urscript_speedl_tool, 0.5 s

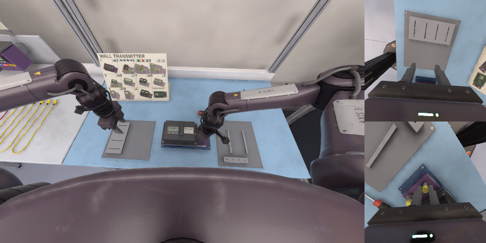R 119 618 245, -1 100 1, -67 0 -75, 16. L -287 508 265, 1 100 0, -1 0 100, 50. Base. Head 0 60. Camera 692, 0 87 50, 100 0 0

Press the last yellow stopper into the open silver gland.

speedl(in_tool([0.000, 0.000, -0.022, 0.00, 0.00, 0.00]), a=5) # right
rq_move(254) # right
speedl(in_tool([0.000, 0.001, 0.001, 0.00, 0.00, 0.00]), a=5) # left
rq_move(140) # left
set_base([0.000, 0.000, 0.000])
set_head([0.00, 0.00])
